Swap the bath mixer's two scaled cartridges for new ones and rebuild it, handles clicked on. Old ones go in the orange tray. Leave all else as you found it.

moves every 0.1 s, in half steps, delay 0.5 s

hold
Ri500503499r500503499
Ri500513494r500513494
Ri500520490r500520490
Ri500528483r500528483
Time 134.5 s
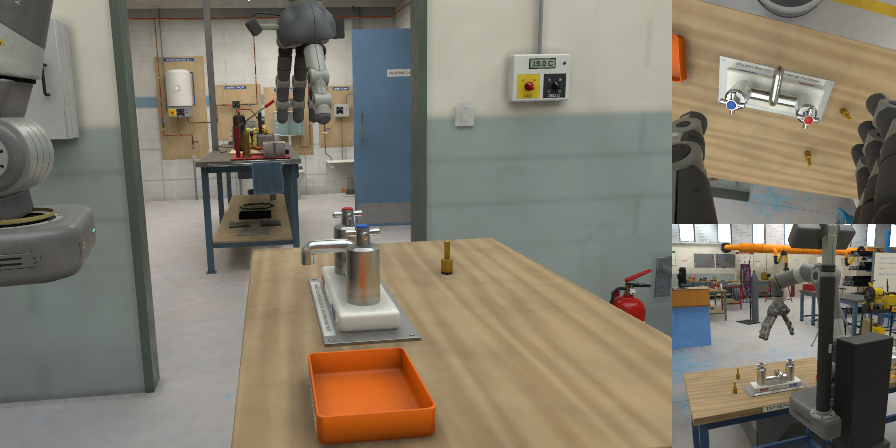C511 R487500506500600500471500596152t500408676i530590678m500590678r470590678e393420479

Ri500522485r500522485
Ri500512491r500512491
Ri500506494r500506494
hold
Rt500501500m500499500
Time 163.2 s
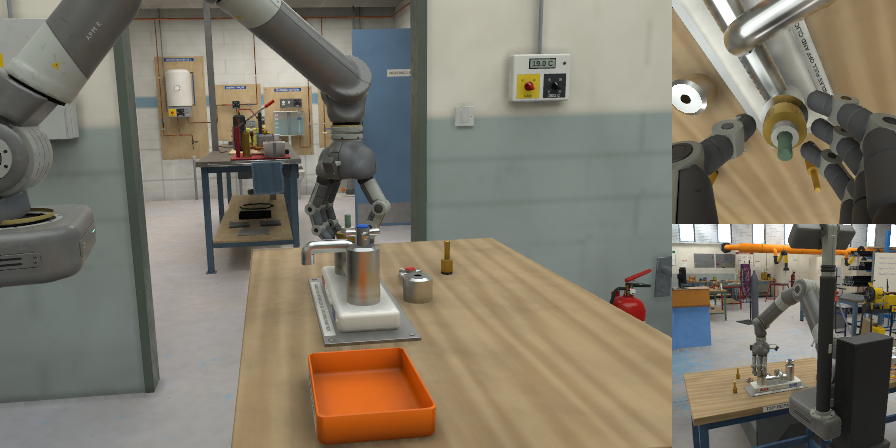C511 R503558527499600500413500549057t500459676i530531678m500539679r470531678e428437489

R500500500500604500500
R500500500500604500500
R498500500500606500500e487500532
R498500500500608500500
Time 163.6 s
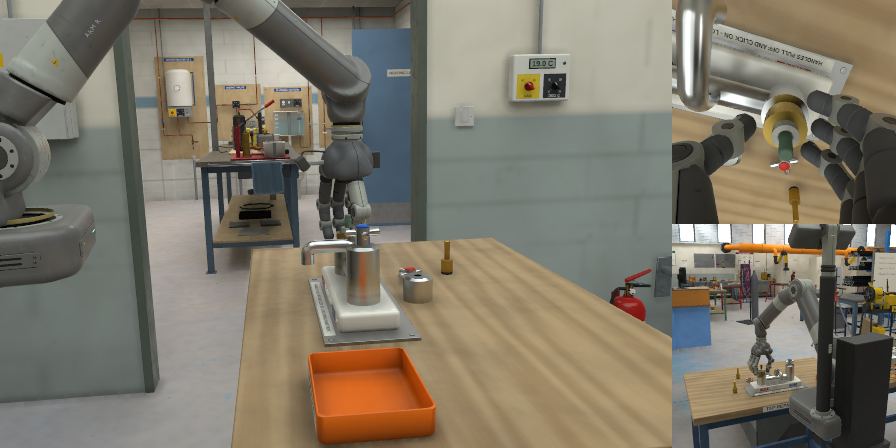C511 R503558527500600501476499597057t500459676i530531678m500539679r470531678e426437494

R500500500500608500500
R502500500500608500500
R500498500500608500500
R498498500500608500500
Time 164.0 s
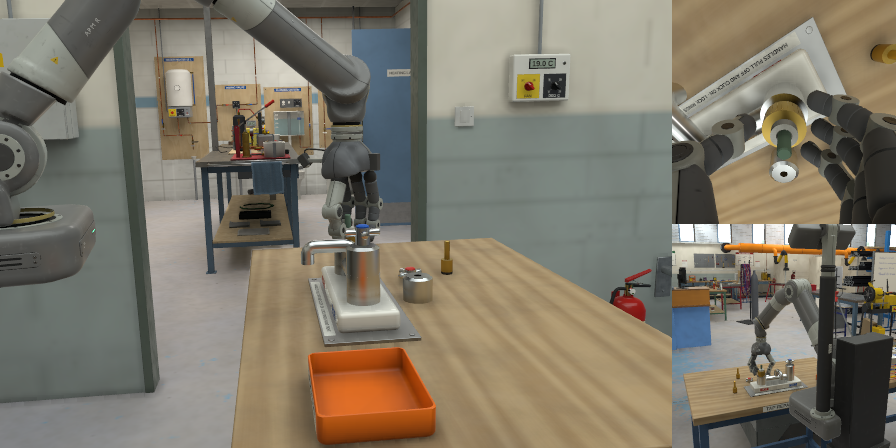C511 R503558527500600500553500585057t500459676i530531678m500539679r470531678e424437500

R498500500500608500500
R500502500498608500500
R500502500498608500500e485514542
R500500500500608500500
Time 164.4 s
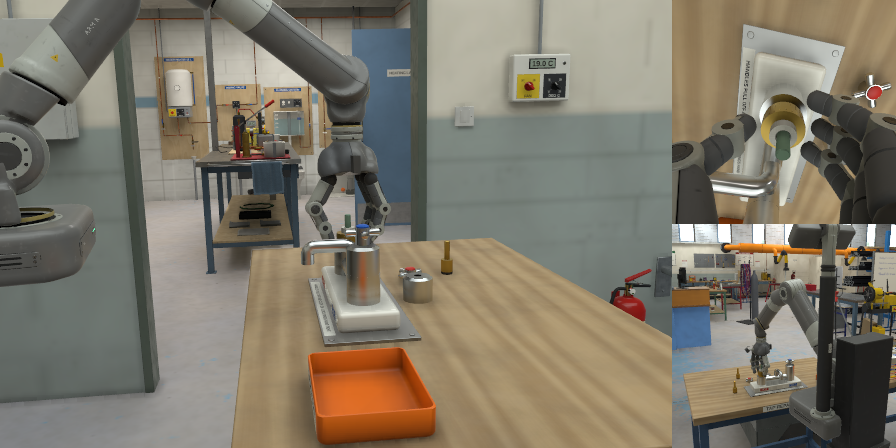C511 R503558527500600500599500516057t500459676i530531678m500539679r470531678e422438507

R500500500500608500500
R502498500500612500500
R500500500500614500500
R500500500498612500500
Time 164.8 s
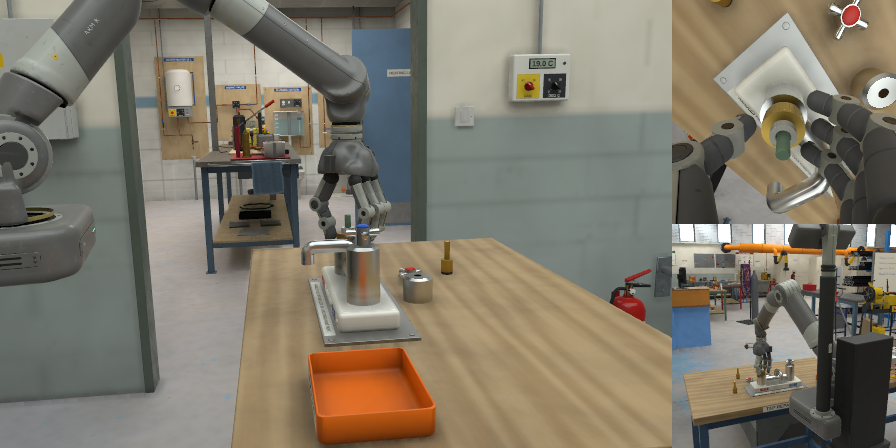C511 R503558527500600500578500437057t500459676i530531678m500539679r470531678e419439514

R498502500498614500500
R500500500500614500500
R500500500500614500500
R500500500500612500500
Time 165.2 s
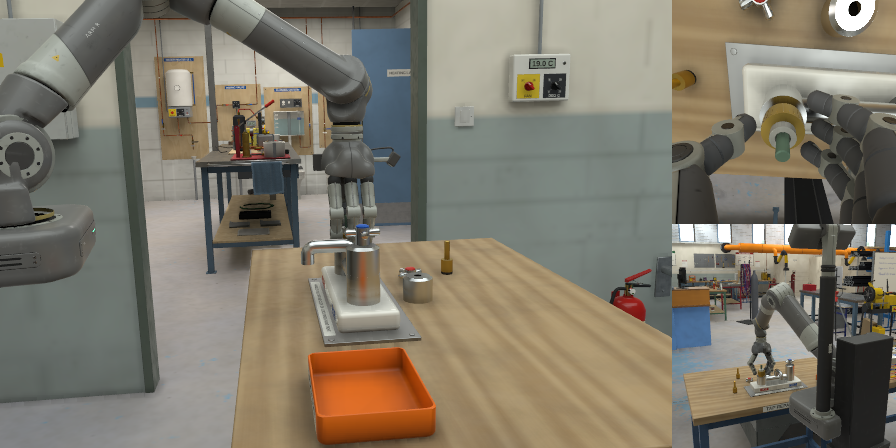C511 R503558527499600500503500400057t500459676i530531678m500539679r470531678e416443523

R500502500498612500500e488548555
R500500498498614500500
R502500500500586500500
R500500500500540500500
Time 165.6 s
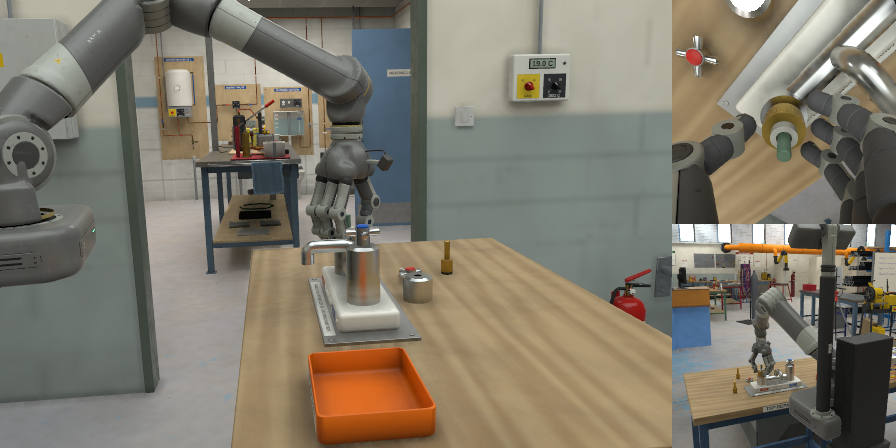C511 R503558527500600500424500435057t500459676i530531678m500539679r470531678e413448533

hold
hold
hold
Rt500510500m500487500
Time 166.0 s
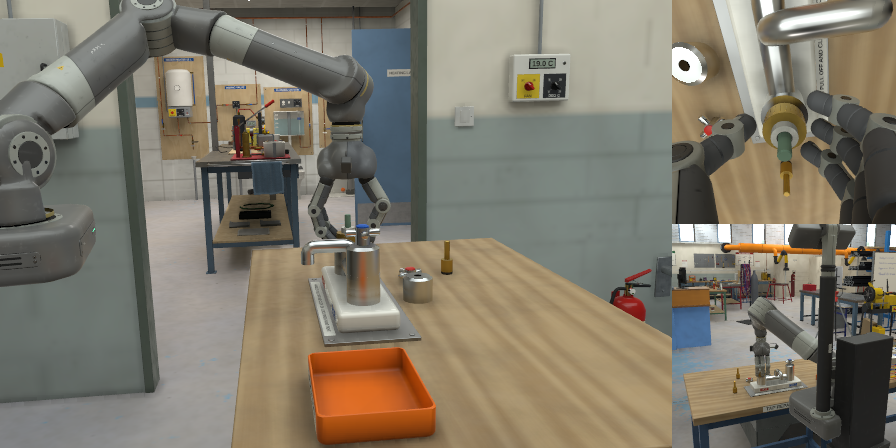C511 R503558527500600500402500518057t500459676i530531678m500539679r470531678e411458544

hold
Rm500488499
Rm500491499
Rt500503500m500487497
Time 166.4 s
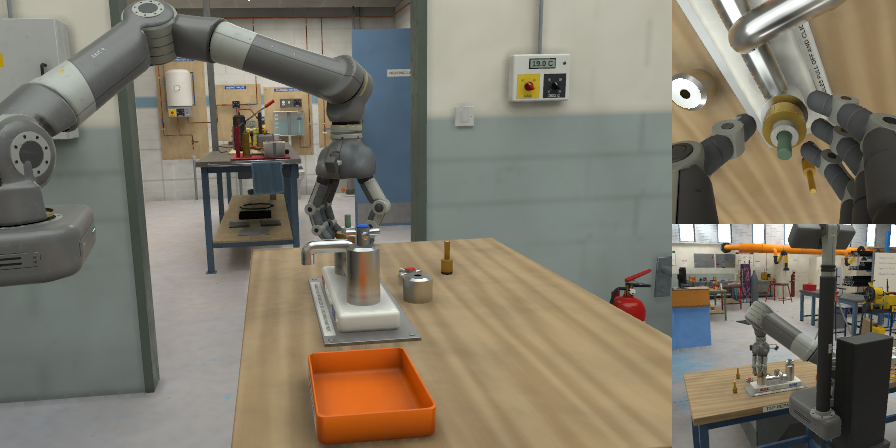C511 R503558527500600500406500535057t500459676i530531678m500539679r470531678e410461546

Rt500505499m500484496
Rt500506499m500483495
Rt500508499m500482494
Rt500510498m500482494
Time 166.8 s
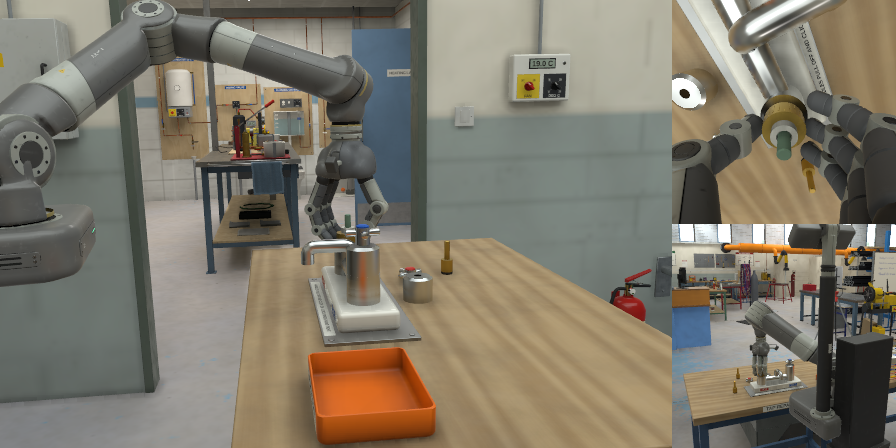C511 R503558527500600500406500535039t500467676i530531678m500529679r470531678e410461546

Rt500511498
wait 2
R502500498500454500500
R502500498500408500500
R502500498502394500500
R500500498500392500500
R500500498500390500500
R500500498500392500500
R502500498500394500500
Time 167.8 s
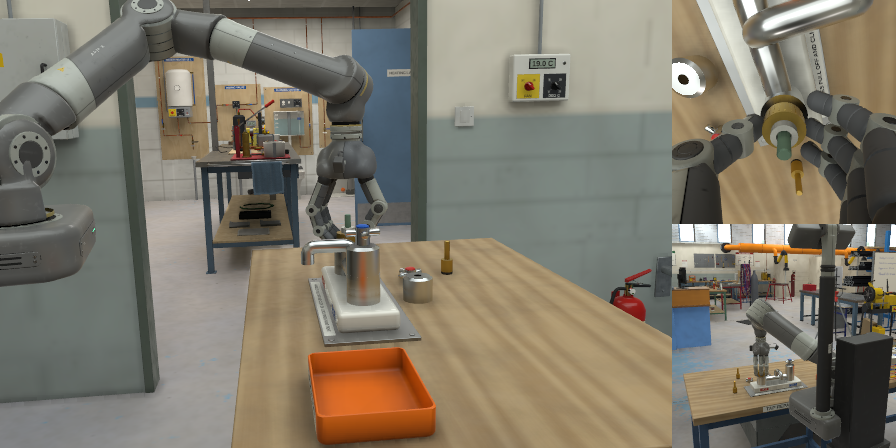C511 R503558527500600500401500511037t500469676i530531678m500529679r470531678e411459544

R502500498500394500500t500501499m500494499
R502500498500392500500m500490498
R502500500500392500500t500502498m500486497
R500500500500394500500t500504497m500483495
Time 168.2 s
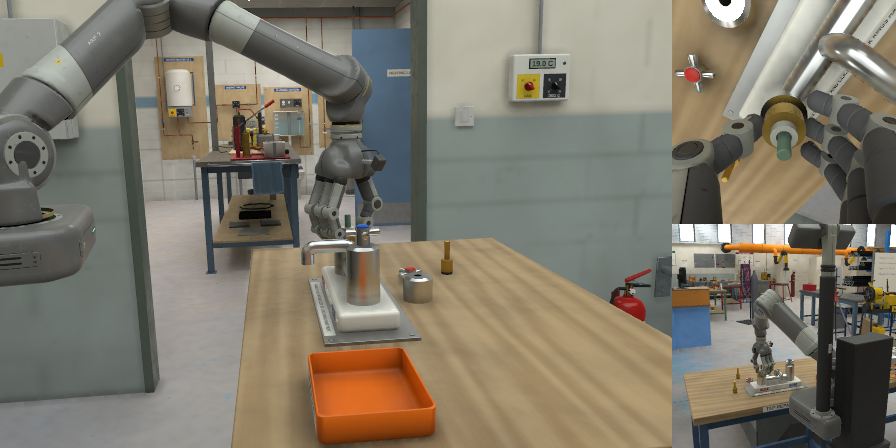C511 R503558527500600500426500433037t500469677i530531678m500529679r470531678e413449534

R500500502500394500500t500507497m500482494
R500500502500394500500t500510497m500482494
R500500502500394500500
R498500502500394502500
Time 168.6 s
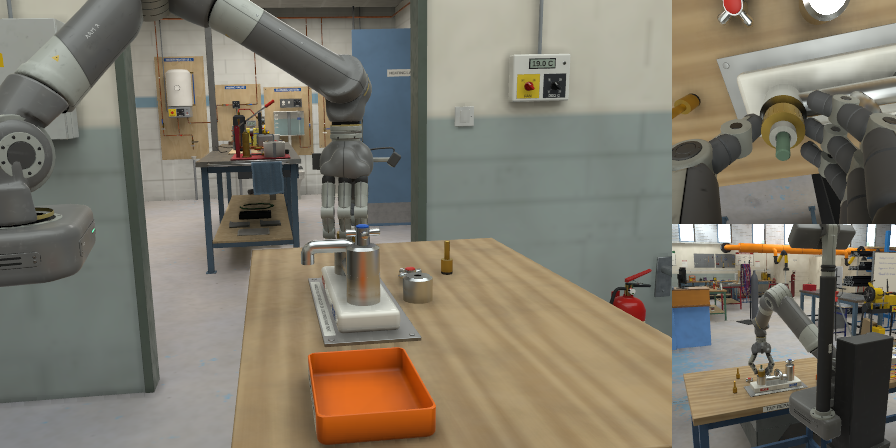C511 R503558527500600500500500400038t500467676i530531678m500529679r470531678e416443524

R498498502500392502500
R498500500502392502500
R498500500502394500500t500504501m500497499
R498498500500394500500t500507501m500495499
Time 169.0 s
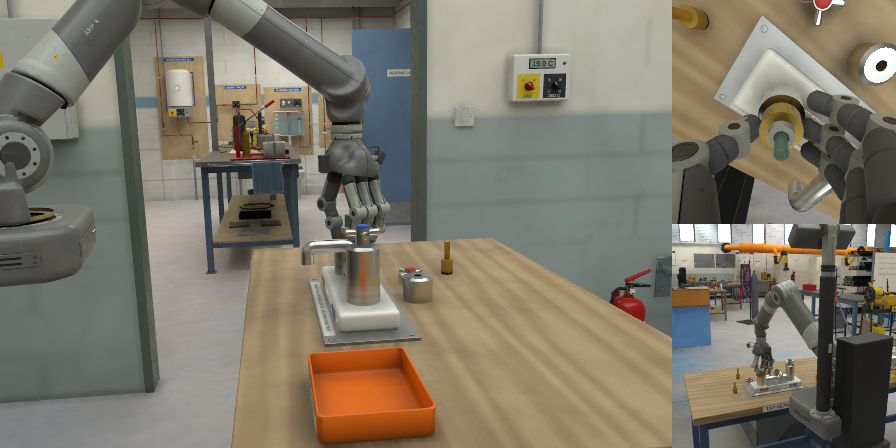C511 R503558527501600499573499432037t500466675i530531678m500527679r470531678e418439515

R498498498500394500500t500510501m500493498e508498477
R500500498500394502500t500512500m500489497
R500502498500392500500t500513499m500485496
R502502498500394500500t500513497m500482495
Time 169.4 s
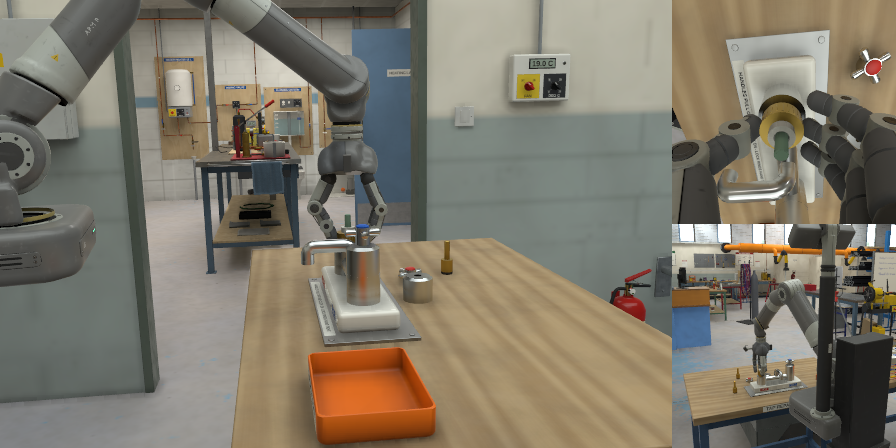C511 R504558527500600500600500509037t500466675i530531678m500527679r470531678e421438508

R502502500500394500500
R502502500500392500500
R502502500500392500500
R502502500500394500500
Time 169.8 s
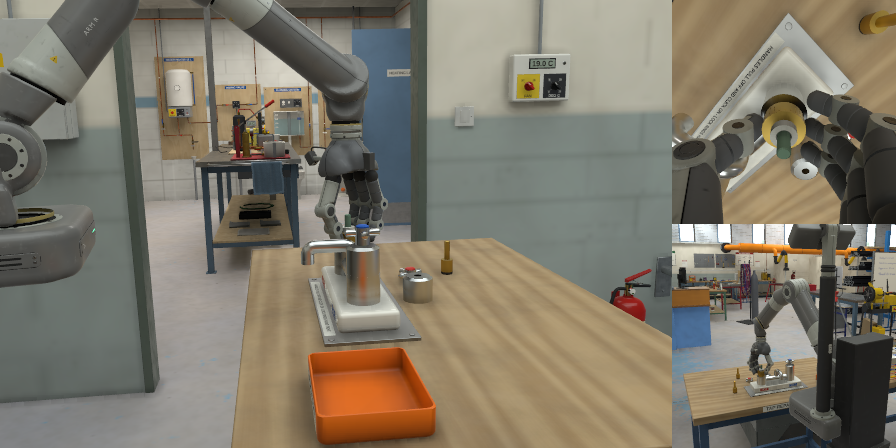C511 R503558527500600500560500580037t500469678i530531678m500529679r470531678e423437502

R500502500500394500500t500499496m500490497
R500502500500392502500t500498495m500486496
R502502500500394502500t500499494m500483495
R502500498500396500500t500502494m500482494
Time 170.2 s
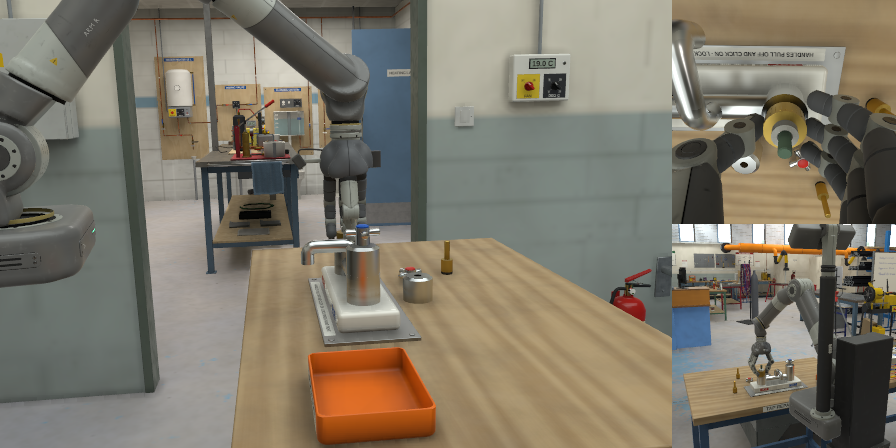C511 R503557527500600500481500598037t500470678i530531678m500530679r470531678e425436495

R503500496500402500500t500505497m500482494
R505500497500438500500t500508501m500482494
hold
R505498497500498498500
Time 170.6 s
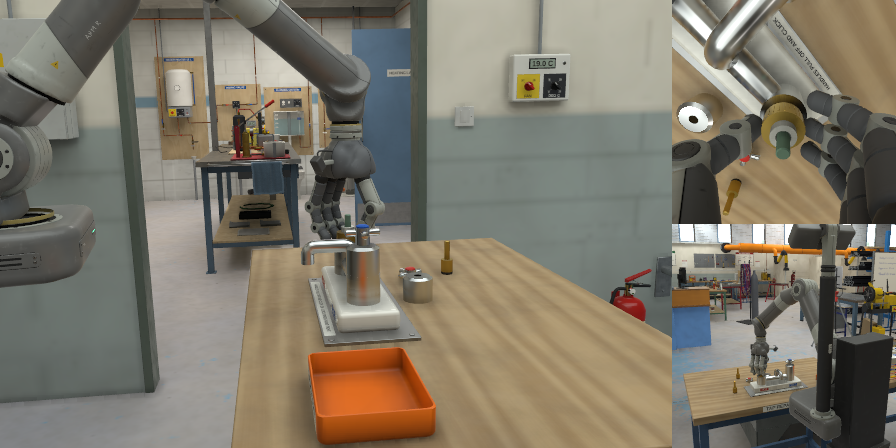C511 R503558528500600500415500552039t500467675i530531678m500528679r470531678e428437490

Rm500495500
Rt500492500m500508500
Rt500487499m500511499
Rt500481498m500509498
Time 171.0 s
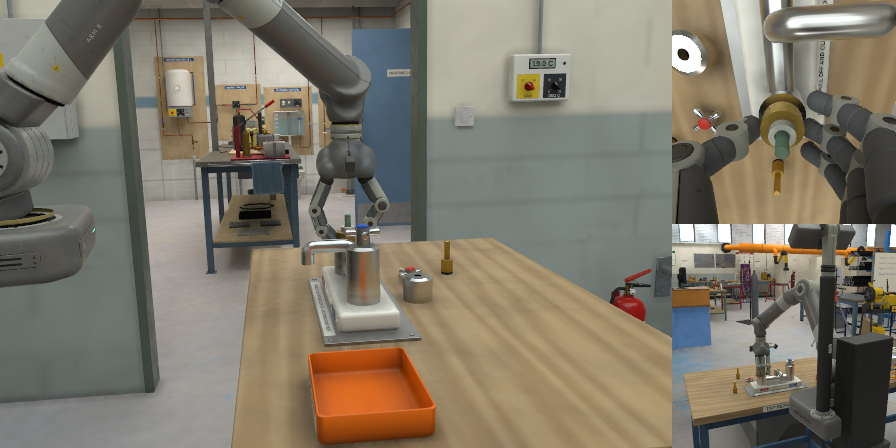C511 R503558528499600500400499497037t500467673i530531678m500527678r470531678e430438485

Rt500493500m500509499
Rt500501501m500503500
Rt500506502m500500501
Rm500498500
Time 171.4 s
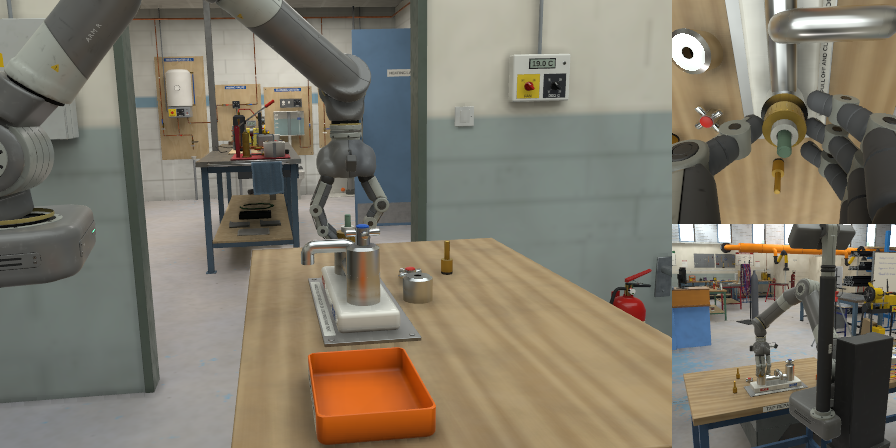C511 R503557527500600500400500496043t500466675i530531678m500532679r470531678e430438484

R500500500m500498500
hold
hold
hold
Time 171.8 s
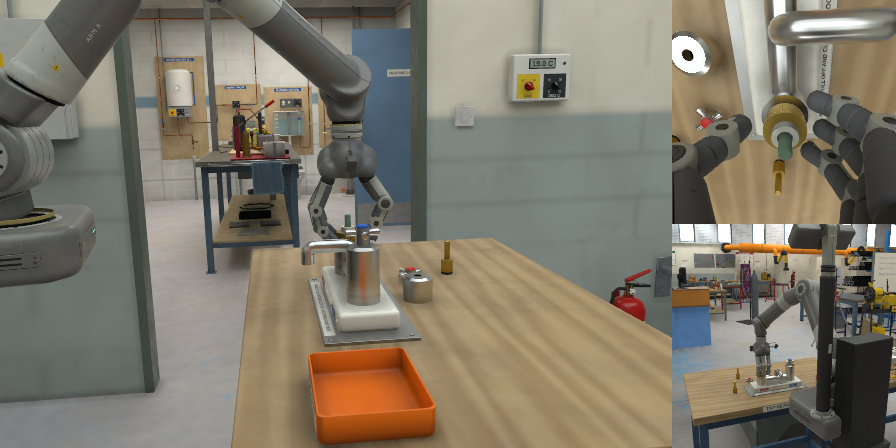C511 R503558527500600500400500497062t500456674i530531678m500541678r470531678e430438484

R500500500500544500500e493496517
R500500500500590500500
R500498502500604500500
R500500500500602500500
R500500498500602500500
R500500498500604500500
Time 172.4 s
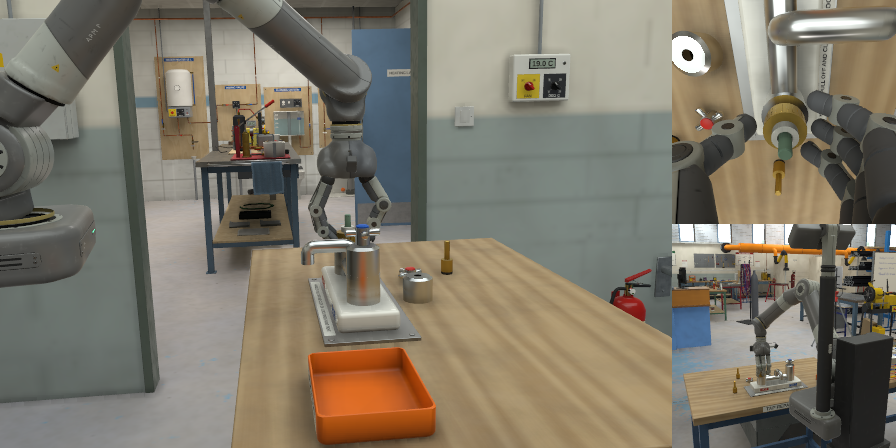C511 R503558527500600500400500497056t500459676i530531678m500539678r470531678e430438485

R500500500500604500500
R500500500500604500500
R500500500500604500500
R498500500500602500500
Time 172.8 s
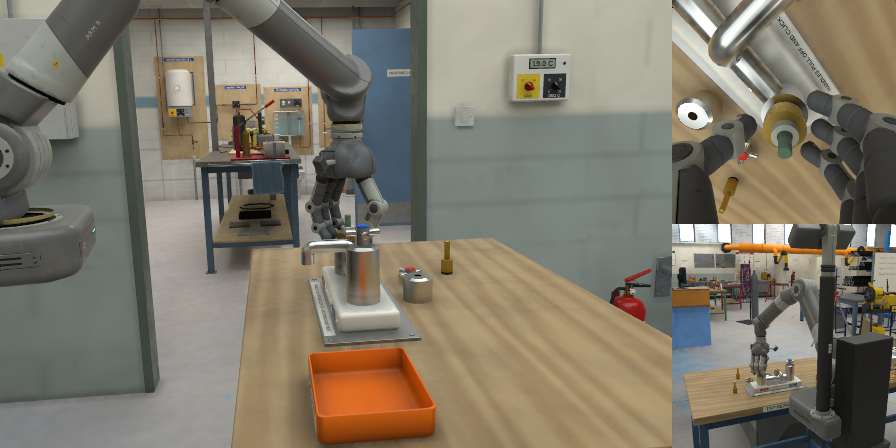C511 R503558527500600500424500565056t500459676i530531678m500539678r470531678e428437490

R498500500500602500500
R500500500500604500500
R500500500500604500500e487504534
R500500500500604500500
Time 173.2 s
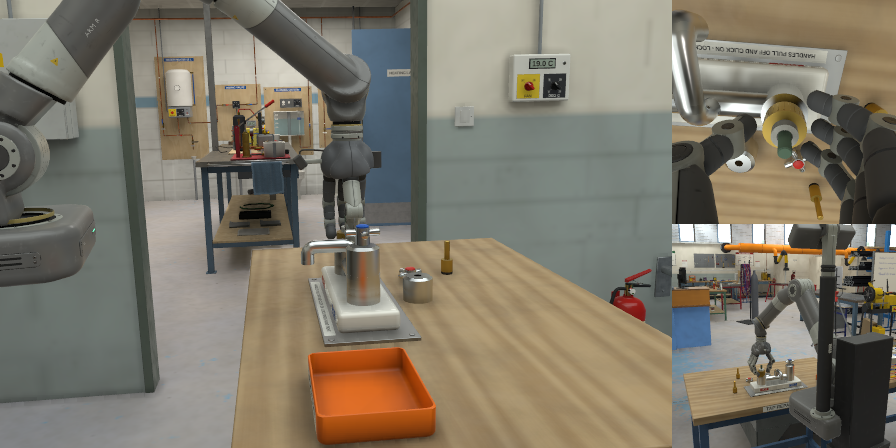C511 R503558527500600500495500600056t500459676i530531678m500539678r470531678e426437495

R500500500500608500500
R500500498500608500500
R500500500500608500500
R500500502500608500500
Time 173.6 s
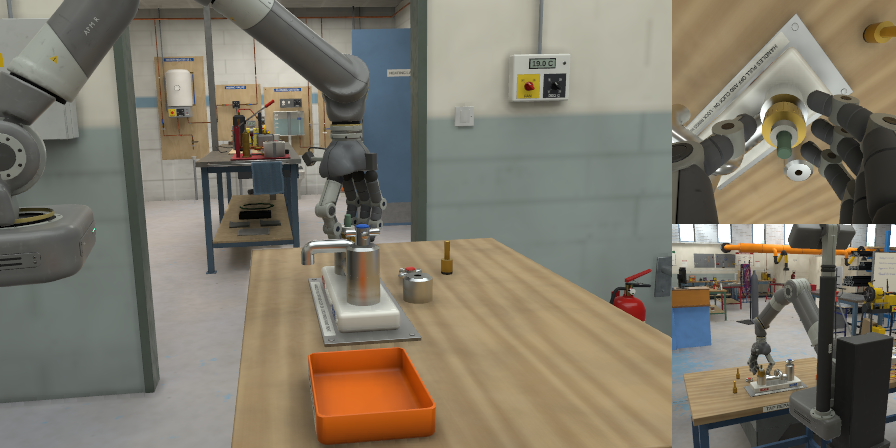C511 R503558527500600500569500572056t500459676i530531678m500539678r470531678e423437501

R500500500500608500500
R500500500500608500500
R500498500500608500500
R500500500500610500500
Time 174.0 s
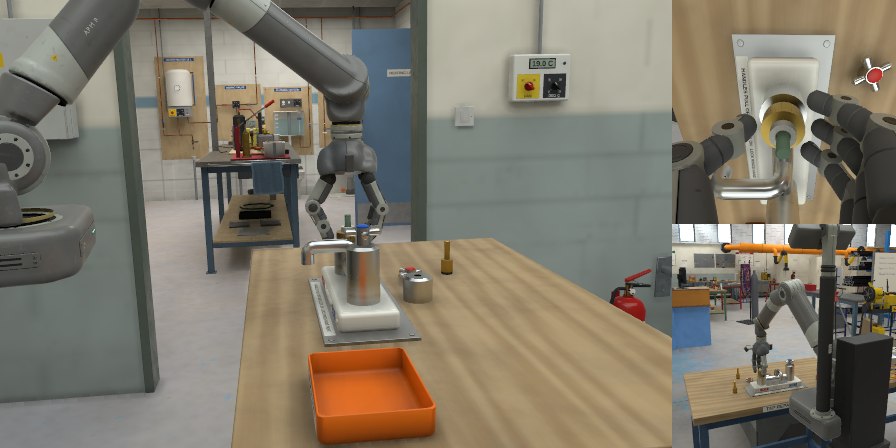C511 R503558527500600500600500498056t500459676i530531678m500539678r470531678e421438508

R500500500500612500500
R500500500498612500500e486522549
R498500500498612500500
R500500500500614500500
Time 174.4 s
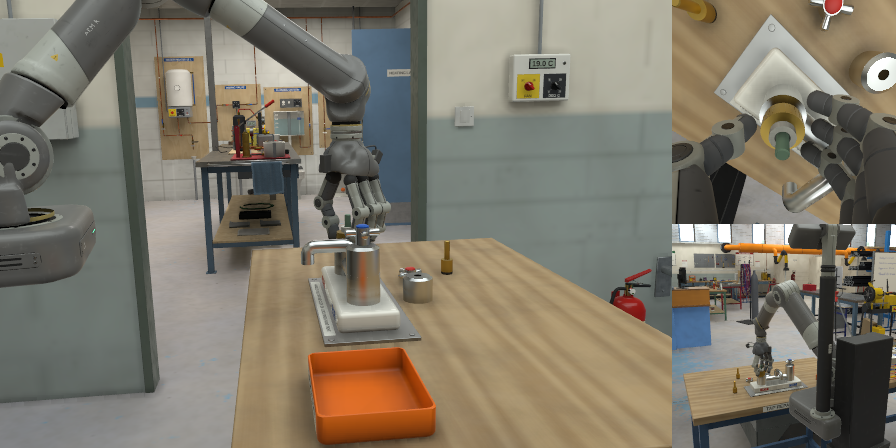C511 R503558527500600500564500424056t500459676i530531678m500539678r470531678e418440515

R500500498500614500500
R500502500500614500500
R500502502500614500500
R500500500500614500500
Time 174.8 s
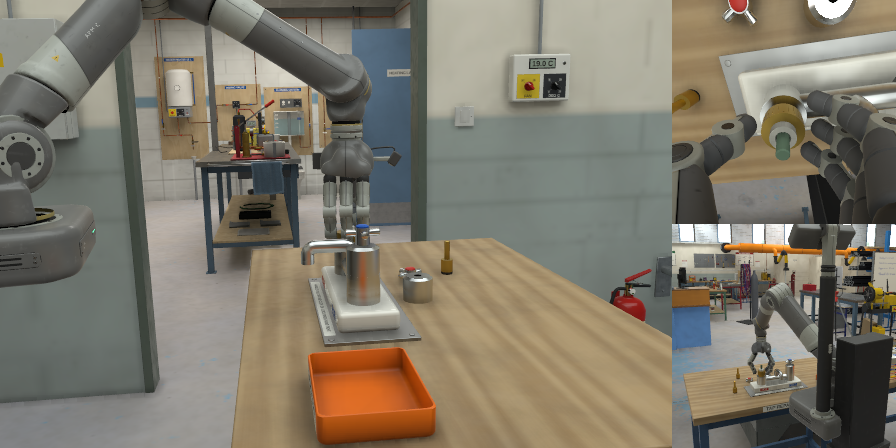C511 R503558527500600500483500401056t500459676i530531678m500539678r470531678e415443524

R500500498500612500500
R500500500500590500500
R500500500500544500500
R500500498500510500500
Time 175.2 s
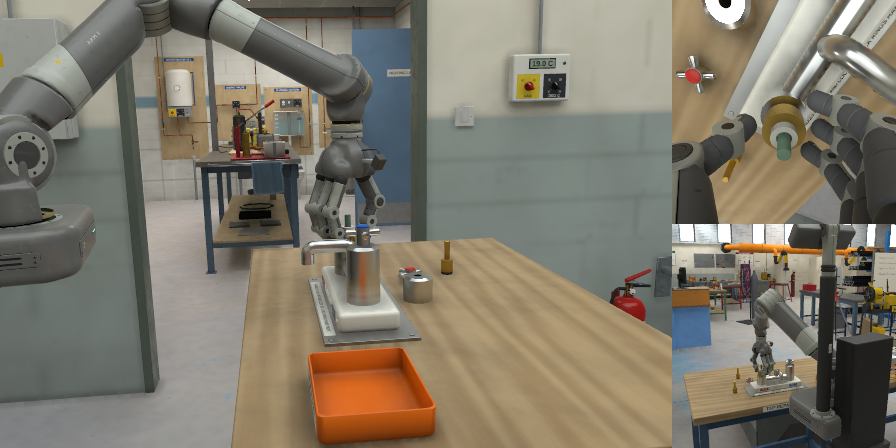C511 R503558527500600500413500451056t500459676i530531678m500539678r470531678e413450535

hold
hold
Rt500510500m500488500
R500500500
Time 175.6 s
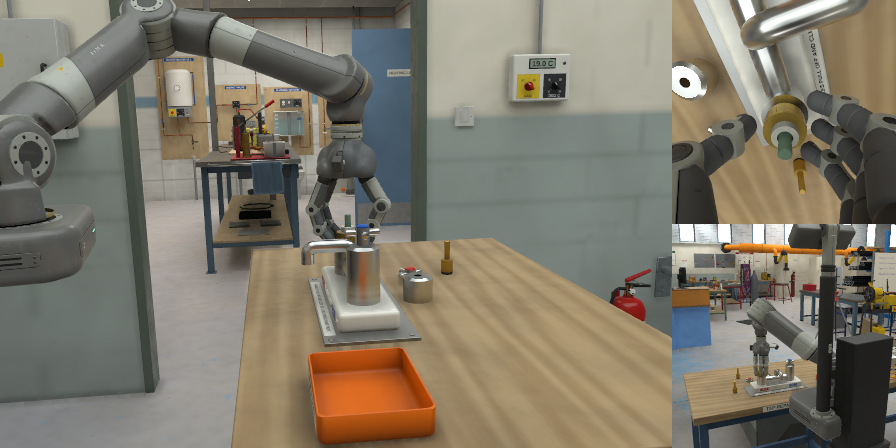C511 R503558527500600500405500530056t500459676i530531678m500539678r470531678e410459545

Rm500488500
Rm500489499
Rt500503500m500486498
Rt500505500
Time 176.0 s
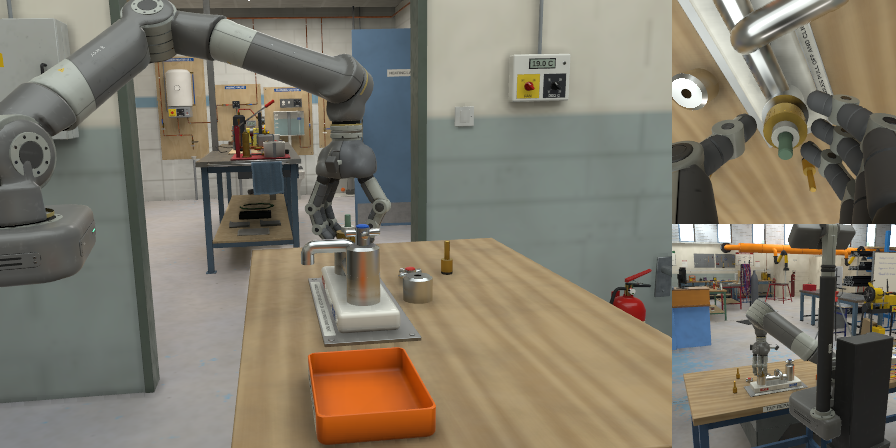C511 R503558527500600500406500535056t500459676i530531678m500539678r470531678e410460545

Rt500507500
Rt500509500
Rt500510499
Rt500511497
hold
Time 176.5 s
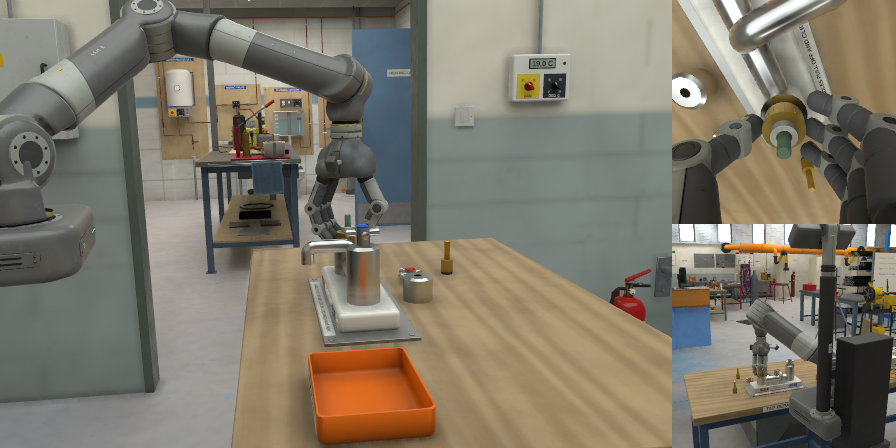C511 R503558527500600500406500534039t500467676i530531678m500530679r470531678e410459545

hold
R500502500500454500500
R500502500500408500500
R500502498500394500500
R500502500500392500500
R500502498500392500500
R498502498500392500500
R500502498500394498500
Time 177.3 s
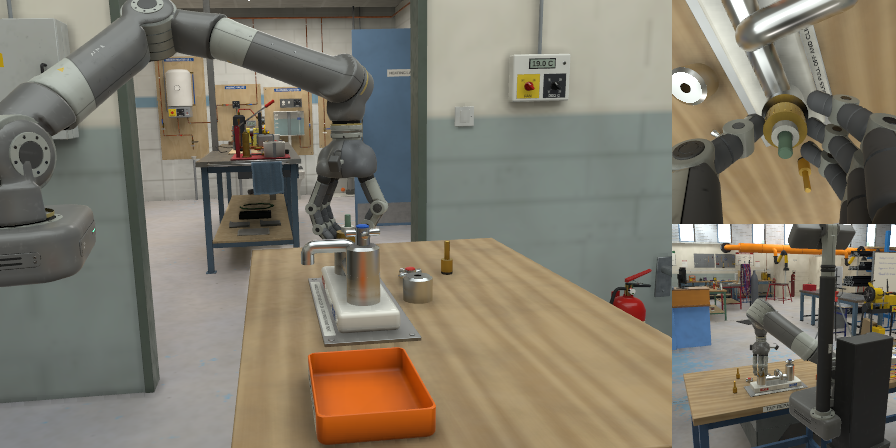C511 R503557527500600500402500521038t500469677i530531678m500531680r470531678e411458543

R500502498500394498500
R500502498500394500500
R501502496500394500500
R501502496500392500500
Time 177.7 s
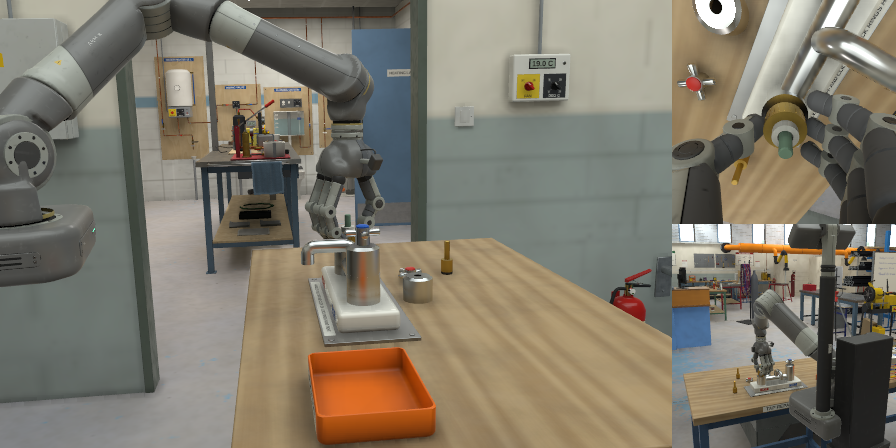C511 R503557527499600500419499441038t500469677i530531678m500531680r470531678e413449533

R502502498500392500500
R502502498502394500500
R503502496502394500500
R502502498500394500500e512494474
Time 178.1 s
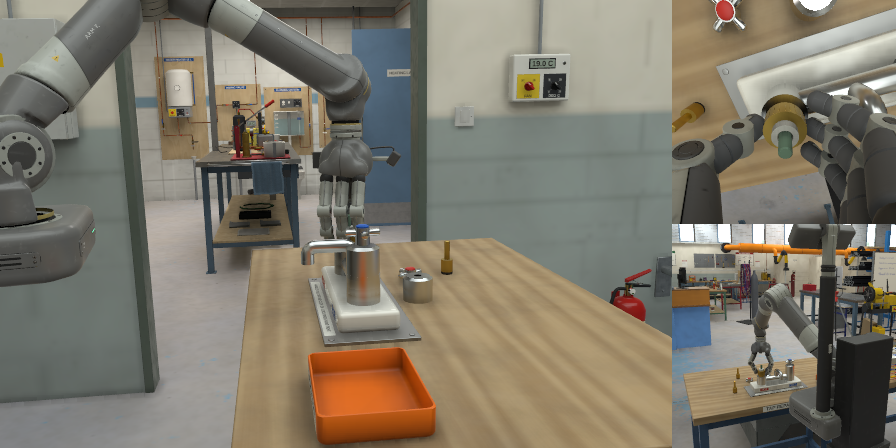C511 R503557528500600499489499401038t500469677i530531678m500531680r470531678e415443524

R502502498500394500500t500501499
R502502498500392500500t500501498
R502502498500392502500t500503498
R500502500500394502500t500506497
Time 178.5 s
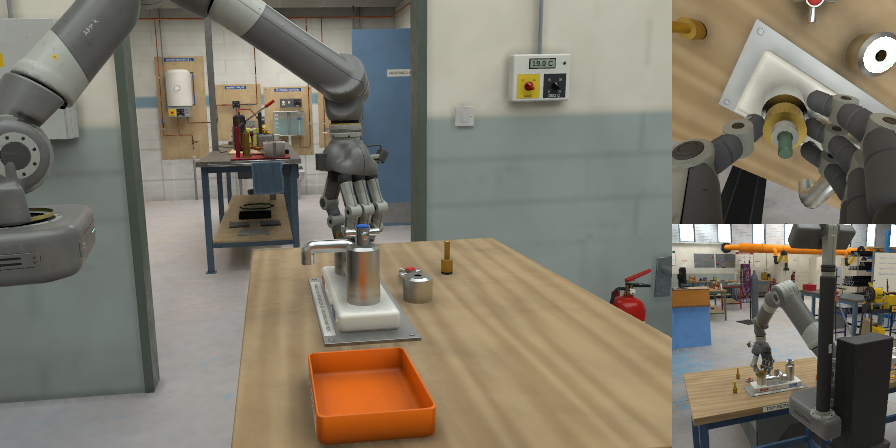C511 R503557528500600500566500425038t500469677i530531678m500531680r470531678e418439515

R498500498500394500500t500509497
R498500498500394500500t500512497
R500500498500394500500
R500500498500394502500
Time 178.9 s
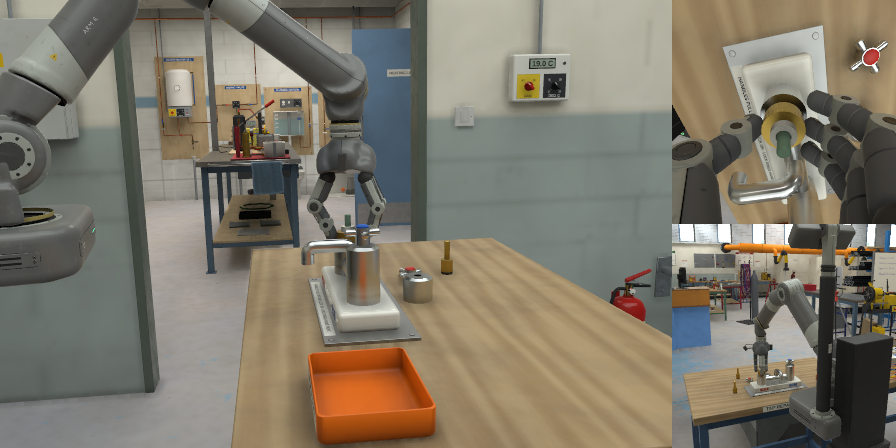C511 R503557527501600500600499499039t500467676i530531678m500529680r470531678e420437508

R500500498500392502500t500503500
R502500498500394500500t500504501
R500500498500394500500t500506501
R500500498498392500500t500509500
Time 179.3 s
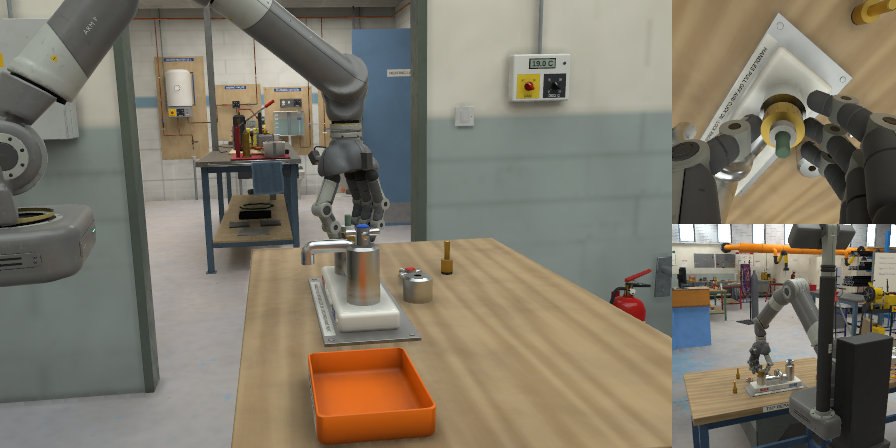C511 R503557528501600500568500573039t500467675i530531678m500529680r470531678e423436501

R502502498498392500500t500511499e509504483
R502502498500394500500t500512498
R500502500500394500500
R500502500500396502500
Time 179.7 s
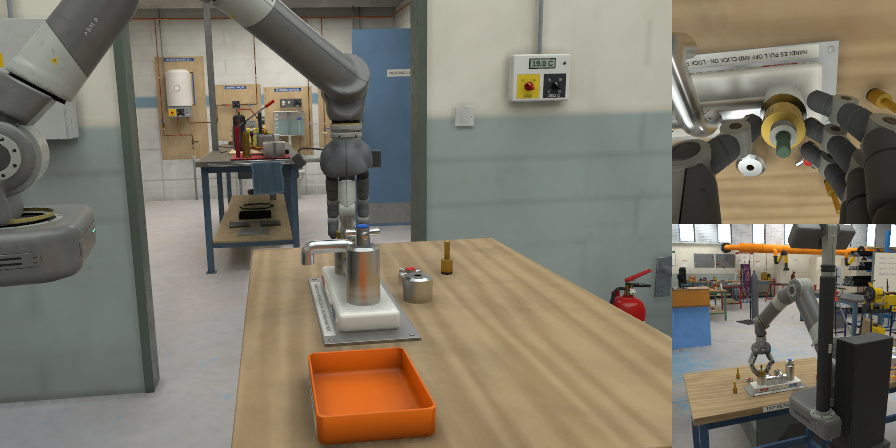C511 R503557528500600501492499600039t500467676i530531678m500529680r470531678e425436495

R500502500500402502500
R500500500500438500500
R498496500500478500500
R498494500
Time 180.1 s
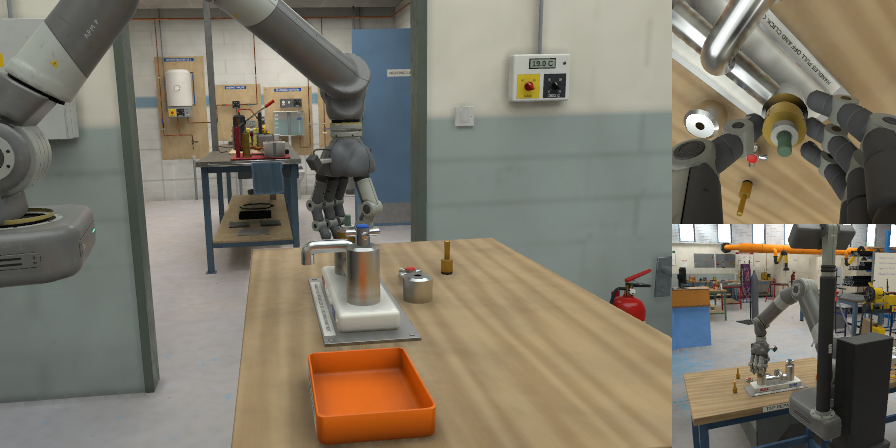C511 R503557527500600500421500561038t500469677i530531678m500530680r470531678e427437490

R500494500
R500494500
hold
hold
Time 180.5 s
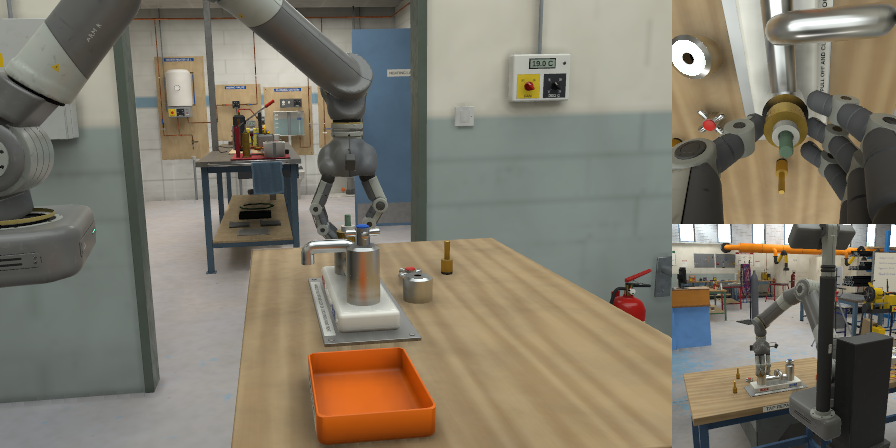C511 R503557527500600500400500498038t500470677i530531678m500531680r470531678e430438485

hold
R500486500
R500470500
R500458500
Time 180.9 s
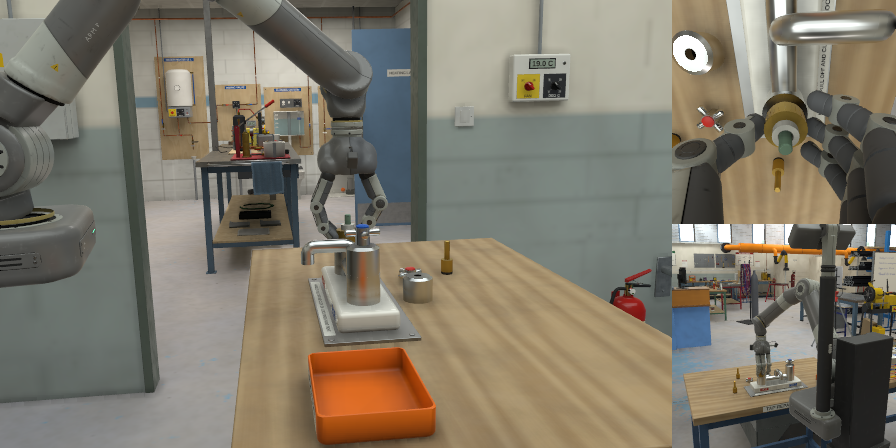C511 R503556527500600500400500496038t500470677i530531678m500531680r470531678e429437485

R500452500
R500450500
R500454500
R500472500
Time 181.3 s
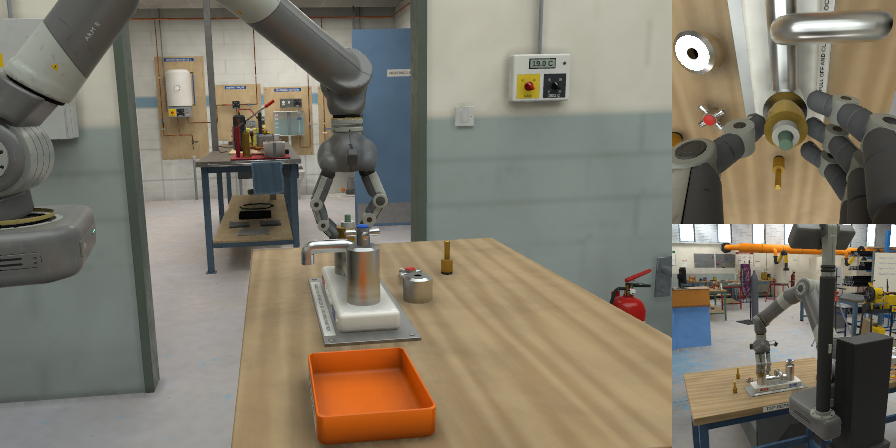C511 R503554527500600500400500496038t500470677i530531678m500531680r470531678e429437485

hold
hold
hold
R477488503500526500500
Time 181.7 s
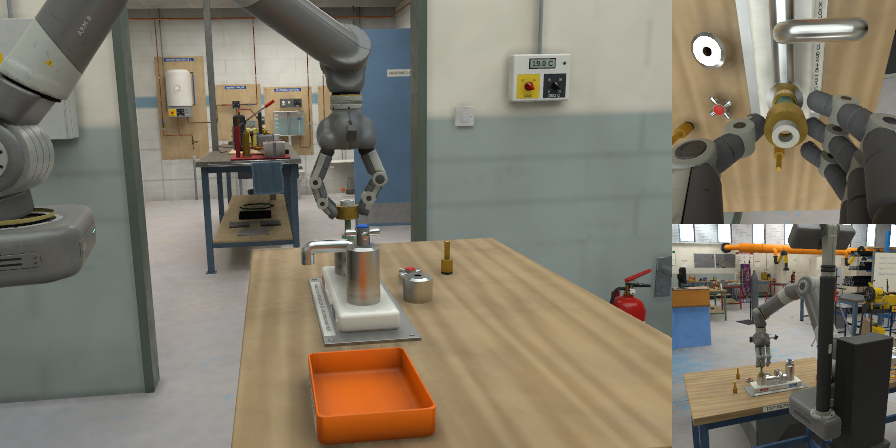C511 R503543527500600500400500496038t500470677i530531678m500531680r470531678e425434484

R453482505500552500500
R432494508500560500500
R422516508500560500500
R420538508500560500500
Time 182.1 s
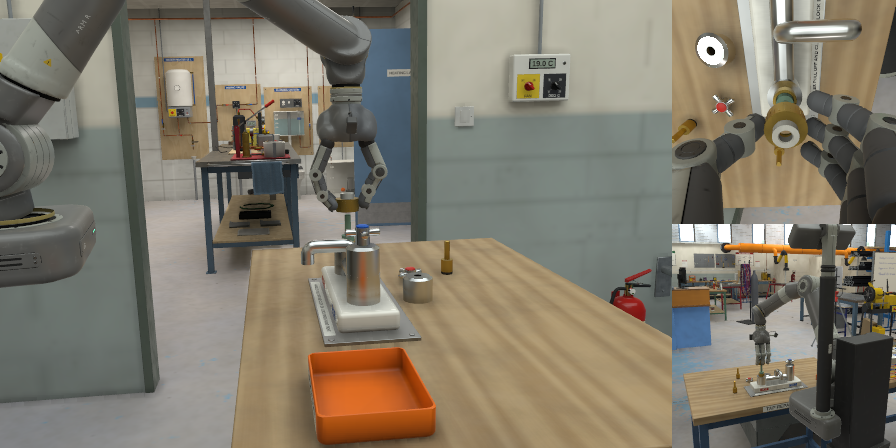C511 R503541527500600500400500496038t500470677i530531678m500531680r470531678e424433484

R418552508500560502500
R424566509502558502500
R434578508502552500500
R446588506500546500500
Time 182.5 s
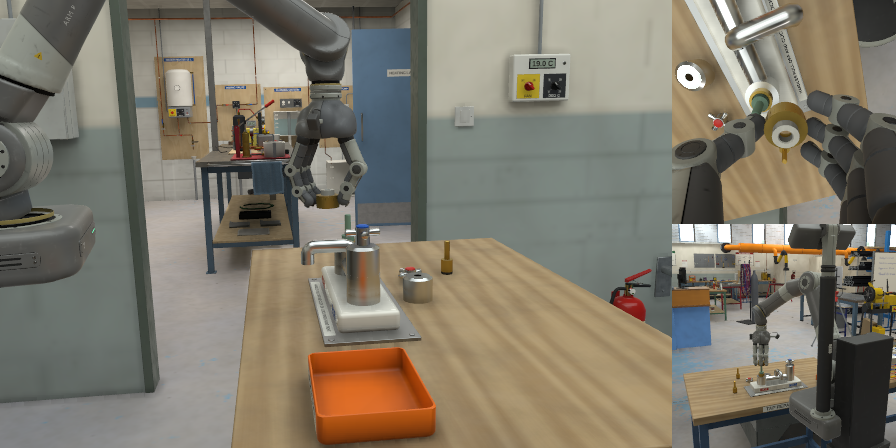C511 R492540529500600500406500533038t500470677i530531678m500531680r470531678e416429485

R459592504500538502500
R475586502500528502500
R490574500500518500500
R496556499
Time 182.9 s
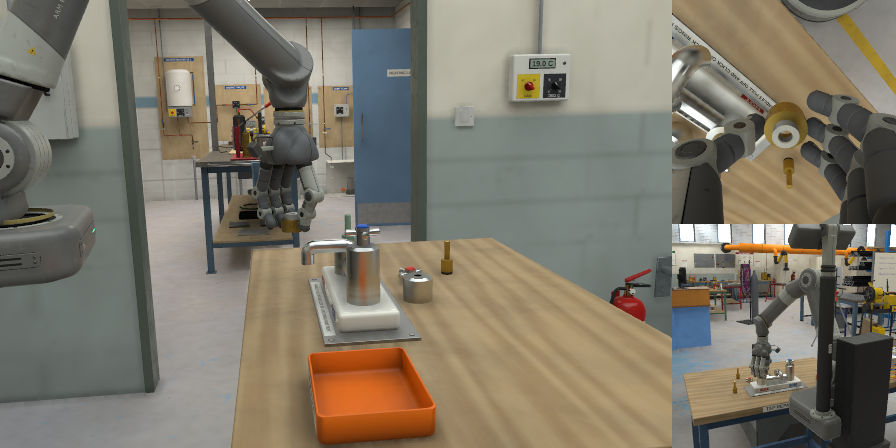C511 R475553531500600501430499571038t500470677i530531678m500531680r470531678e408425487

R498538500502502498500
R500526500
R500518500500500500500
R500508500
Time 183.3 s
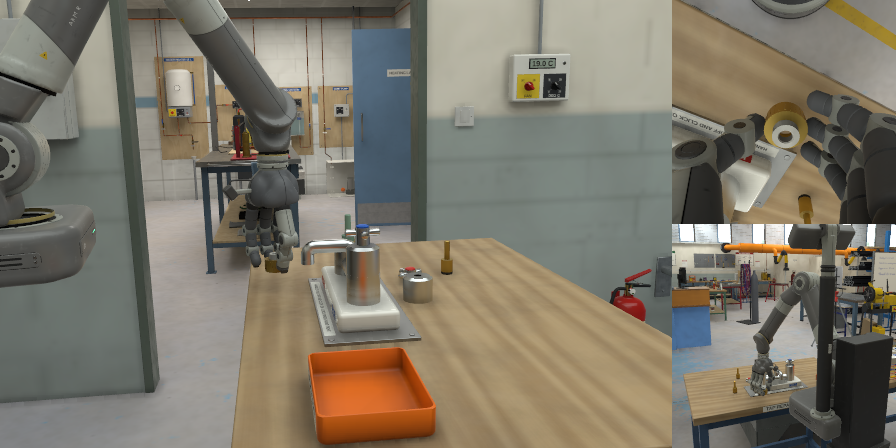C511 R467573531499600500451499587038t500470677i530531678m500531680r470531678e414429492

hold
Rt500499497
Rt500498496
Rm500489498
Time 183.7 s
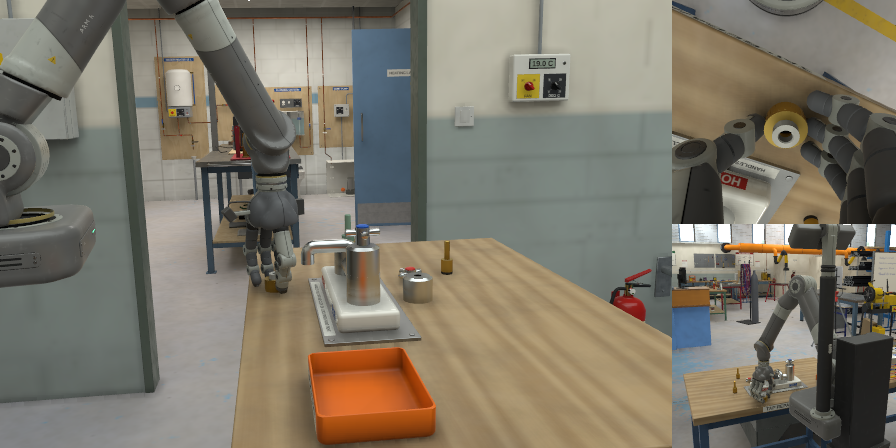C511 R467581531500600501453499588038t500470677i530531678m500531680r470531678e420433495

Rt500503500m500499500
Rt500504502m500505501
Rt500503502m500506500
Rt500500501m500506500
Rt500498500m500506500
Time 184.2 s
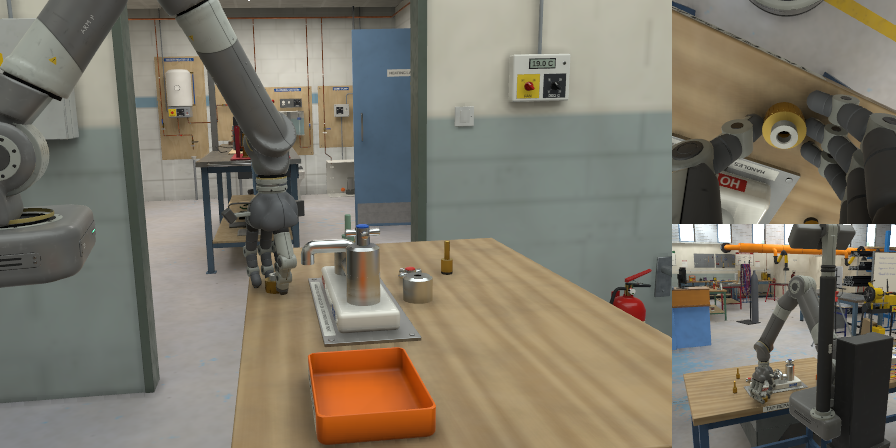C511 R467582532500600501453499588039t500466676i530531678m500529680r470531678e420433495

R500494500t500490499i500537504m500510499r500537504
R500466500500502500500t500491499i500560499r500560499
R504432499500506500500t500494499i500566492m500503498r500566492
R517412496502514500500i500548485m500499499r500548485
